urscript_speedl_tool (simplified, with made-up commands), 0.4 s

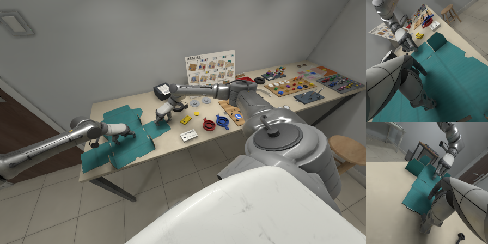R -132 619 513, -17 98 -11, -82 -20 -54, 29, tips 14 18 122, 17 81 124, 7 47 81, -11 43 71. L -329 610 384, -3 100 7, -83 1 -55, 50, tips 11 -5 134, 16 -94 135, 6 -47 80, -11 -43 71. Base. Camera 628, 0 76 65, 100 0 0

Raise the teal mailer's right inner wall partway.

right: speedl(in_tool([-0.001, 0.011, -0.013, 0.00, 0.00, 0.00]), a=5)
right: rq_move(214)
right: set_thumb([0.002, 0.006, 0.001])
right: set_index([0.000, 0.000, 0.000])
right: set_middle([0.000, 0.000, 0.000])
right: set_ring([0.000, 0.000, 0.000])
left: speedl(in_tool([-0.001, 0.000, 0.001, 0.00, 0.00, 0.00]), a=5)
left: rq_move(128)
left: set_thumb([0.000, 0.000, 0.000])
left: set_index([-0.002, -0.002, 0.000])
left: set_middle([0.000, 0.000, 0.000])
left: set_ring([0.000, 0.000, 0.000])
set_base([0.000, 0.000, 0.000])
